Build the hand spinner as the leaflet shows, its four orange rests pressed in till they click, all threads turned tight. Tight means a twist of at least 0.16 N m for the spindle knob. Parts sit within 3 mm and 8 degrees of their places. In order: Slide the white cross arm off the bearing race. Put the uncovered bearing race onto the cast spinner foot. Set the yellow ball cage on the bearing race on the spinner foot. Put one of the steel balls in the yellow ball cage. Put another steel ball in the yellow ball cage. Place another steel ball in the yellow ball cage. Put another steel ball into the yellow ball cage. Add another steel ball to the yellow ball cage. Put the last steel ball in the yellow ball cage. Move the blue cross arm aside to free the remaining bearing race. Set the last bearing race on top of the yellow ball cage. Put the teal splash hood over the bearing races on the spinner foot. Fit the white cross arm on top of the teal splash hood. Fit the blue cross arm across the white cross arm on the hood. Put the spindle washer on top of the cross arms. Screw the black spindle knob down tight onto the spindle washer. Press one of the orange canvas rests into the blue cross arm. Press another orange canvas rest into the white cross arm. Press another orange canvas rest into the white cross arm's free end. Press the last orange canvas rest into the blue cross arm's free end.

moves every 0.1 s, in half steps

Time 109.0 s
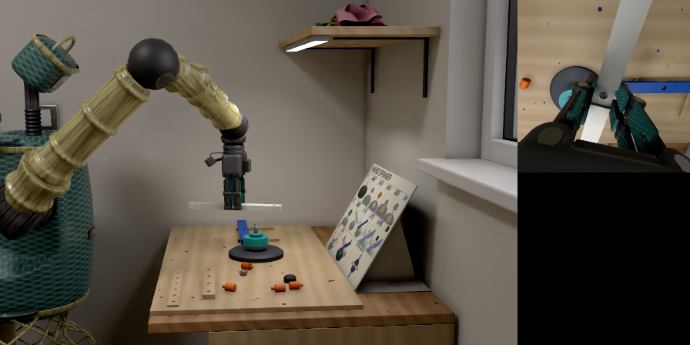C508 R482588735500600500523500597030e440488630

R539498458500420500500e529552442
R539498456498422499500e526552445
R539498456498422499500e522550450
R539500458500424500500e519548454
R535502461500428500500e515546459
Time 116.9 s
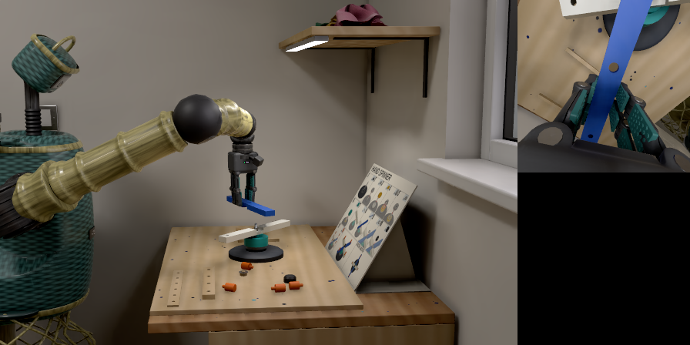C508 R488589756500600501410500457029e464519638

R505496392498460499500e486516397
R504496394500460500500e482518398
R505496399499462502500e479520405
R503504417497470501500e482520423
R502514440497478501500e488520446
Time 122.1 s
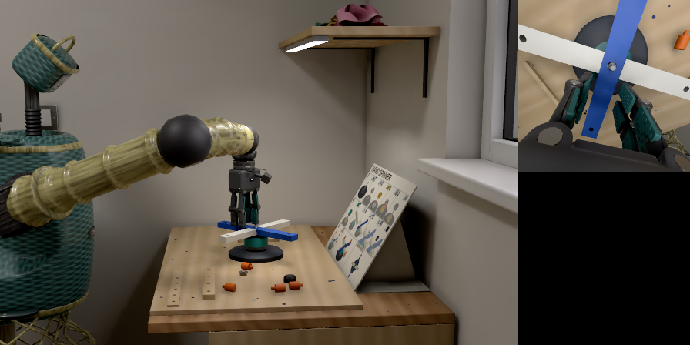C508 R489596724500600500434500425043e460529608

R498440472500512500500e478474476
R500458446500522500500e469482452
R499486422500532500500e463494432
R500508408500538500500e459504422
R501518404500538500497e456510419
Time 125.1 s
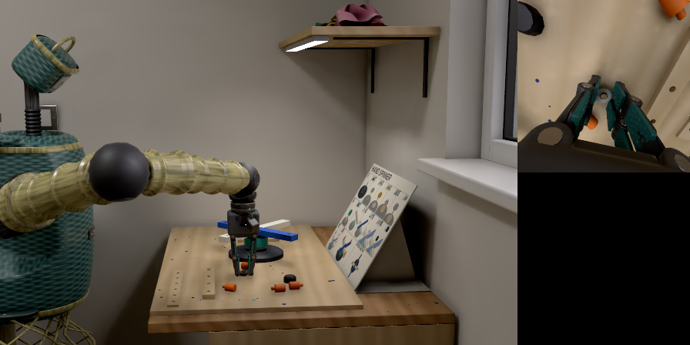C508 R489618668500600500400500493022e433540564

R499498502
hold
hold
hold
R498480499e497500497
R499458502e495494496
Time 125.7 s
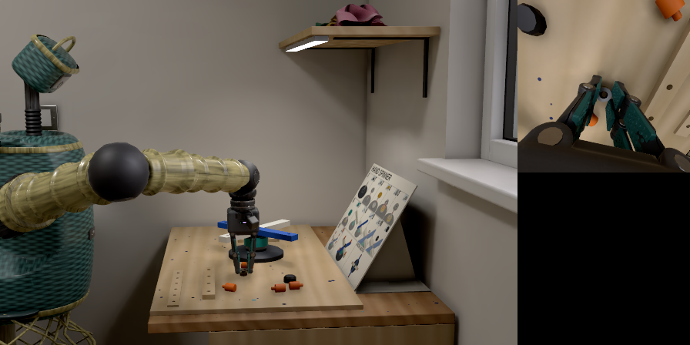C508 R489615668500600500400500493019e432540564

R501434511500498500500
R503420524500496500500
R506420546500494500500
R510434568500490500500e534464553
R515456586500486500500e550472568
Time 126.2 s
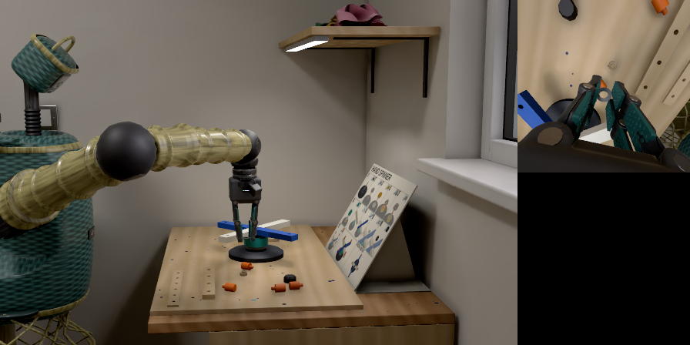C508 R490597677500600500401500488019e435531571

R517470598500484500500e556476576
R516478602500484500500e556478583
R516482602500484500500e553482586
R517484600500484500500e549484585
R514484595500486500500e544488581
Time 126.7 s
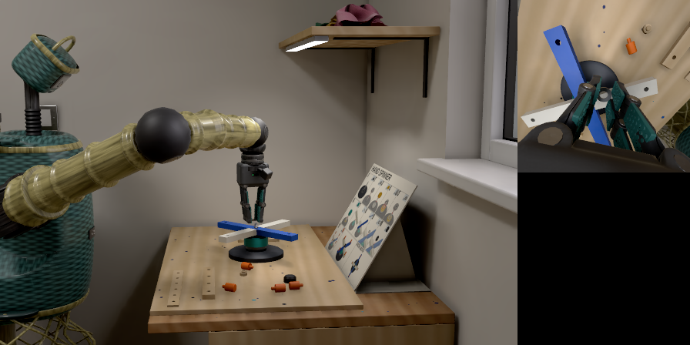C508 R496590706500600499404499472019e450525594

R511494579501488498500e534494565
R509508557503490499500
R505518531
R503520509
R499512502
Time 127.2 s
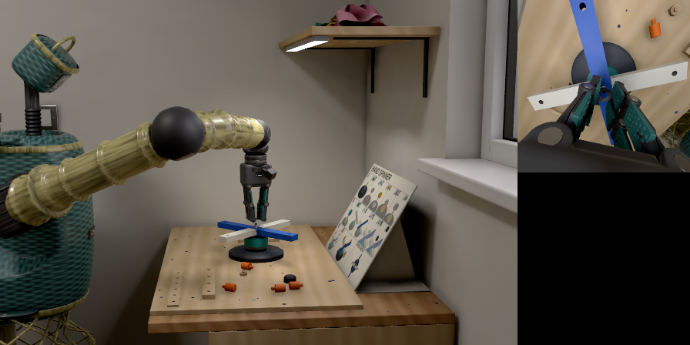C508 R498593717500600500406500467019e456525605

R500504500
hold
hold
R498510499
R498520499
R500524500
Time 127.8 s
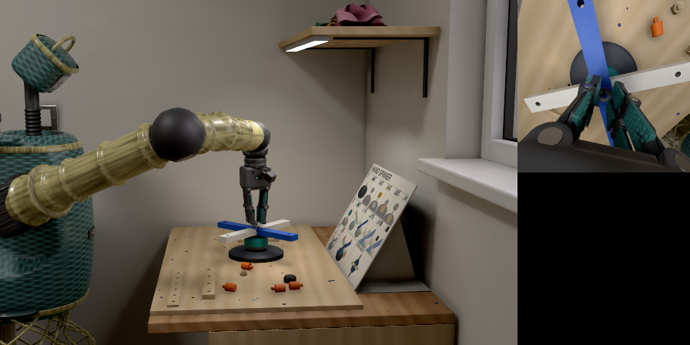C508 R497596717500600500406500467019e456526605

R502518501e506514500
R500508500
R500502500500500500514
hold
hold
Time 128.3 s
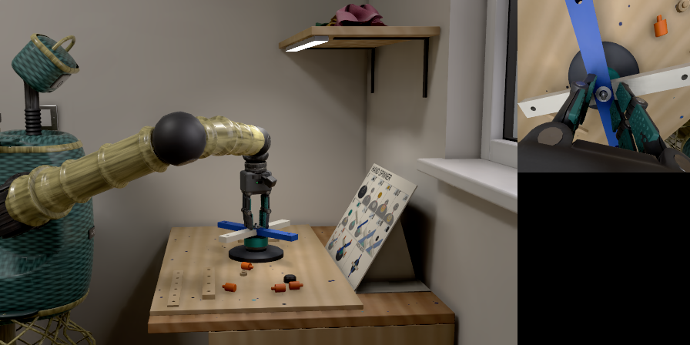C508 R498598717500600500406500467033e457528604

hold
hold
hold
R501482498
R502464492500498500500
R510464469498494499500e484492476
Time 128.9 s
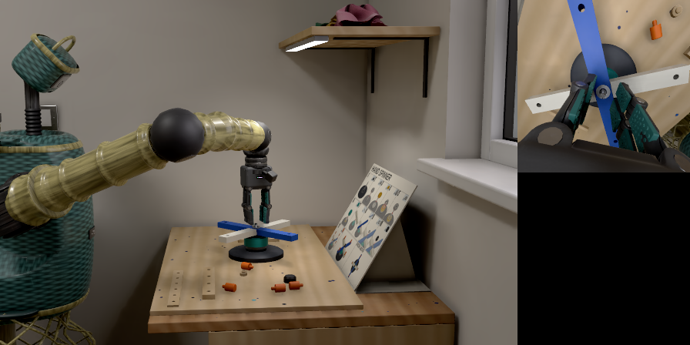C508 R498593715500600500406500466033e456526604

R518480443498492499505e482506459
R528498419500488500500e475518440
R531508409500486500508e473526433
R533512403500486500500e470526434
R533512403500486500504e468524435
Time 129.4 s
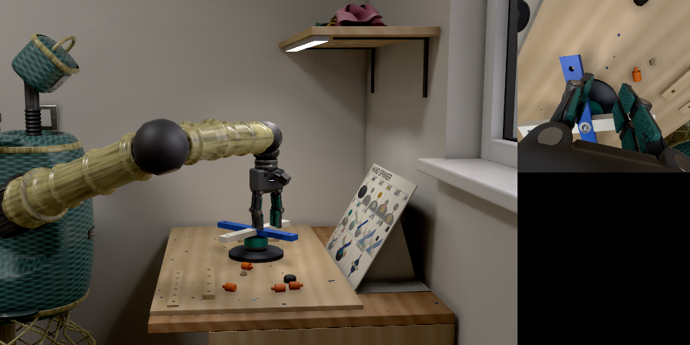C508 R505594695500600500410500456042e449530589

R533512403500486500500e467524439
R533512403498486499500e467524444
R533512403498486499500e468524448
R533512403498486499500e468524450
R532516405498486499500e470526455
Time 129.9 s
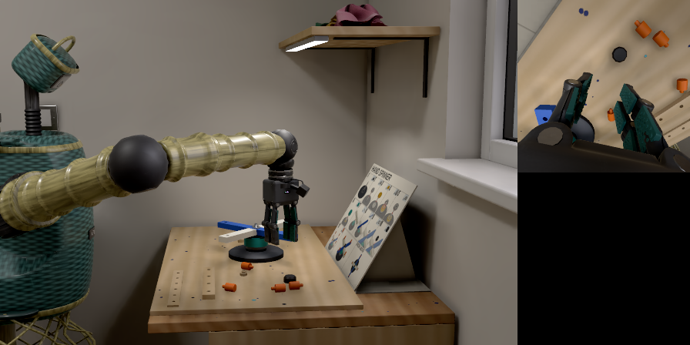C508 R514597668500600500417500445046e440537573

R530524413500486500503e473526460
R522538436500490500500e482526471
R513550460498494499500e491528481
R505546485e499520491
R501530498
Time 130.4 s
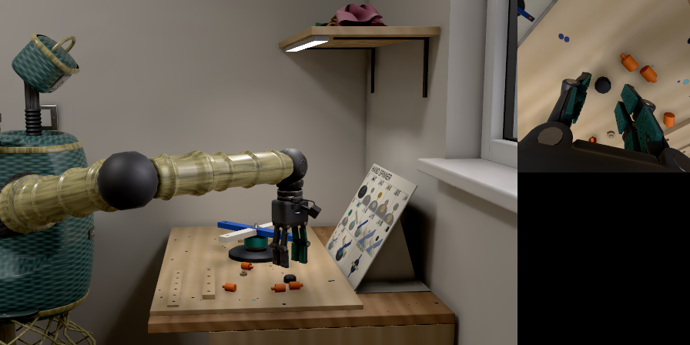C508 R519608653500600500421500438049e436544566

R499512502
hold
R499500502
hold
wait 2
R500512500
